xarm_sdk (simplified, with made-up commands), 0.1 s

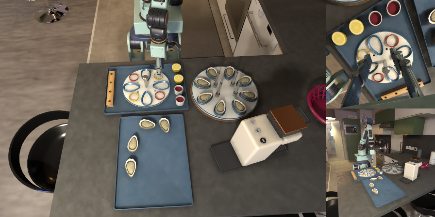R 428 26 157, 1 1 -100, 98 -19 0, 50. Base. Camera 1168 11 973, -54 2 -84, 5 100 -1
arm.set_servo_cartesian([427.6, 26.2, 157.2, 179.8, -0.6, 78.8])
arm.set_gripper_position(308)
base.move(0.0, 0.0, 0.0)

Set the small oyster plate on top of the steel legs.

arm.set_servo_cartesian([417.7, -26.1, 148.8, 179.8, -0.2, 78.8])
base.move(0.1, 0.0, 0.0)
